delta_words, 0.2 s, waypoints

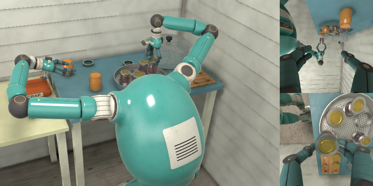R 121 841 1617, 0 100 0, -44 0 90, 54, tips 0 -35 145, 12 36 146, -12 36 146. L -324 810 1433, 82 34 46, -49 0 87, 77, tips 0 48 145, 12 -46 146, -12 -47 146. Base. Camera 1058, 3 55 83, 100 -5 0

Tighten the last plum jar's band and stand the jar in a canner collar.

R right 0 tipaway 0 close 15t500535487i500470492m500472493 L right 0 open 1t500501500i500500500m500499500 B500500500
